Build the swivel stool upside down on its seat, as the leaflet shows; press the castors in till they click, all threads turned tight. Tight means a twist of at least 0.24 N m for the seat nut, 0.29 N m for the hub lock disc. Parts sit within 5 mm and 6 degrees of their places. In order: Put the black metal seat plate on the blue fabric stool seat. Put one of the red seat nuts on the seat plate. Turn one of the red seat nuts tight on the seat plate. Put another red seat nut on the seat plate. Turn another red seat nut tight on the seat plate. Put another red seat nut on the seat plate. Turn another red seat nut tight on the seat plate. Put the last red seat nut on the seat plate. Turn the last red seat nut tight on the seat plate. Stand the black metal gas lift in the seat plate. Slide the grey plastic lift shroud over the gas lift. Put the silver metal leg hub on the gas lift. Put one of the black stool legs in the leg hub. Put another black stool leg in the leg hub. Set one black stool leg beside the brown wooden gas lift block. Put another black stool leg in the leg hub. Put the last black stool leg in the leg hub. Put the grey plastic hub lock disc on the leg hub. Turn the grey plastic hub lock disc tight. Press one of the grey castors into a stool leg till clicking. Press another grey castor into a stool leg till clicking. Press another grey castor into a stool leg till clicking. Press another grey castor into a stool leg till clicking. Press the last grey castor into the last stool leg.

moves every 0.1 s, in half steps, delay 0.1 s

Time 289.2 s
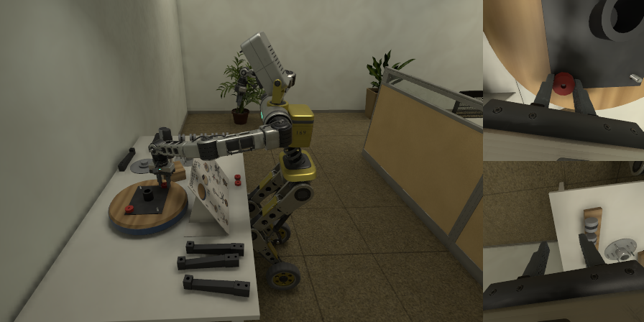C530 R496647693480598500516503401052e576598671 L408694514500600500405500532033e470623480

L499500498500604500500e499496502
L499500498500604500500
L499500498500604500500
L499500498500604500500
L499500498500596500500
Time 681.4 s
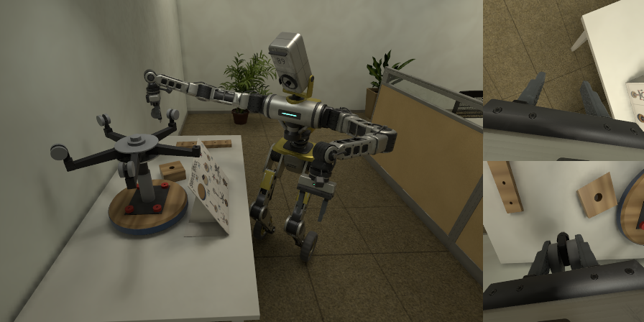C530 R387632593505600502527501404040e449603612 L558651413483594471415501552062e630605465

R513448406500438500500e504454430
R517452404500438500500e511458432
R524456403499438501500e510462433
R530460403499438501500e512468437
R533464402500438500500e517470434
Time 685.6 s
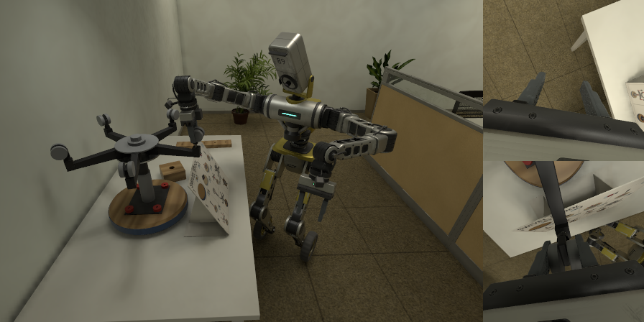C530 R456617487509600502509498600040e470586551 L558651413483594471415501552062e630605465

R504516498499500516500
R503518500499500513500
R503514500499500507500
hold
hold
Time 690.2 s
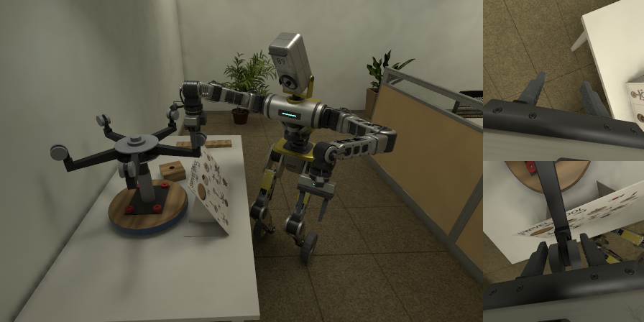C530 R457621486500600500510500599056e467588554 L558651413483594471415501552062e630605465

hold
R500464500500500500540e518474489
R504430501501500501540
R529420510501500501540
R553430519500500500514
R573442527e505456529
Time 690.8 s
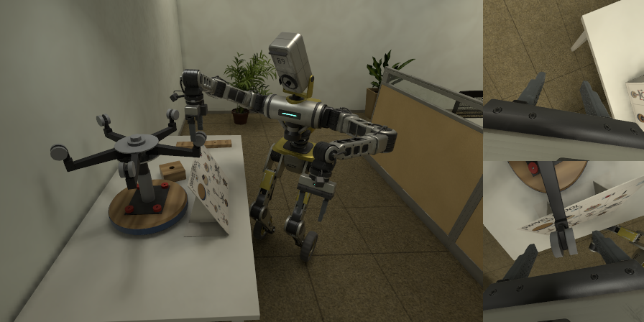C530 R460609487500600501510499599102e472581552 L558651413483594471415501552062e630605465

R585456532e506448541
R592474533e500460538
R593492534e496476531
R592514533e493488526
R590530532e490496520
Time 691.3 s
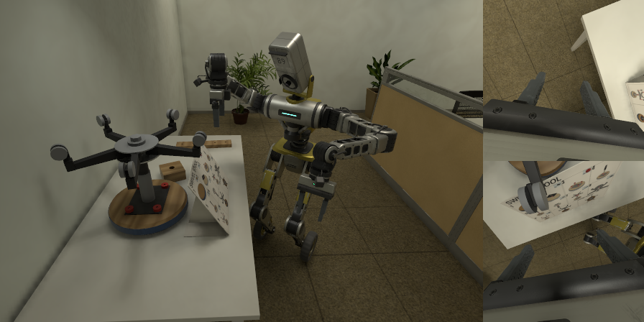C530 R483599495500600500510500599110e473571561 L558651413483594471415501552062e630605465

R590540532e491498513
R582540529e496498507
R552526518
R517510505
hold
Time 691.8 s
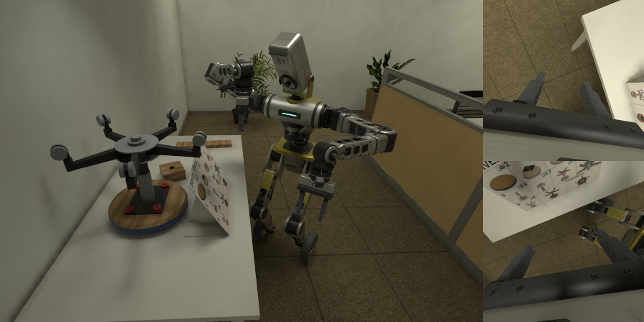C530 R504608503499600500510500599110e471570565 L558651413483594471415501552062e630605465

hold
hold
hold
hold
hold
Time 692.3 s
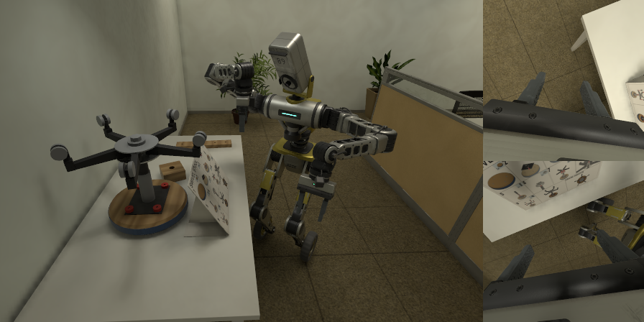C530 R504608503500600501510499599110e471570565 L558651413483594471415501552062e630605465

hold
hold
hold
hold
hold
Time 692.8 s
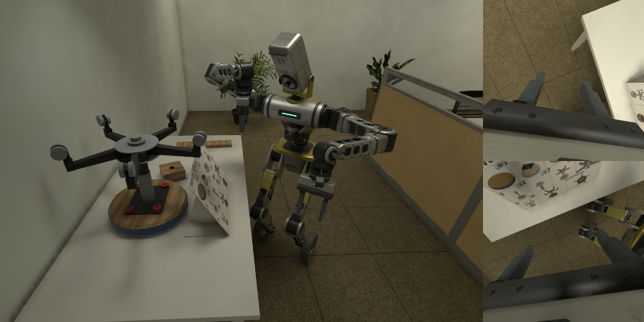C530 R504608503500600501510499599110e471570565 L558651413483594471415501552062e630605465

done
